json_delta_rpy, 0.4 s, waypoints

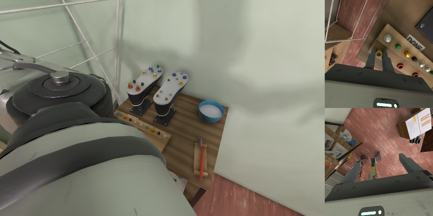R 379 -270 263, 0 0 -100, 0 -100 0, 110. L 96 583 29, 0 0 -100, 78 -63 0, 20. Base. Head 58 44. Camera 84 70 530, 38 61 -70, 85 -53 0

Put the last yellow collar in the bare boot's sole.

{"right": {"position": {"x": -0.1, "y": -0.2, "z": 0.0}}, "left": {"position": {"x": 43.5, "y": -4.5, "z": 145.0}, "grip": 0.00}, "base": {"forward": -0.2, "left": 0.1, "turn_left": 0.0}}
